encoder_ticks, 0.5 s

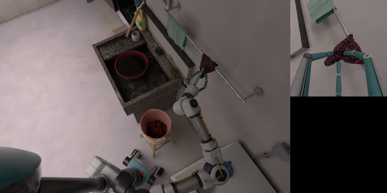R joints 83 40 -64 102 -160 63 -59, 810 -112 1296, 99 5 -15, 12 -86 49, 40, tips 0 -26 200, 23 13 199, -23 13 199. Torso joints 411. Base. Camera 167 -223 2230, 30 31 -90, 57 -82 -9
2992,2502,1314,3207,223,2770,1377,40,0,-26,200,23,13,199,-23,13,199,411,0,0,2048

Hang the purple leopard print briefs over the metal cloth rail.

2990,2534,1323,3289,231,2821,1392,40,0,-27,200,23,13,199,-23,13,200,411,0,0,2048
